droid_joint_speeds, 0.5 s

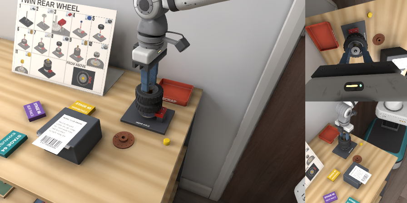R joints 20 33 79 0 68 -1, 632 -204 139, 0 0 -100, 31 95 0, 36. Torso joints 317. Camera 553 304 492, 10 -77 -63, -99 -17 4

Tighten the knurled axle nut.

[0.00, 0.00, 0.00, 0.00, 0.00, -2.08, 0.67, 0.000]
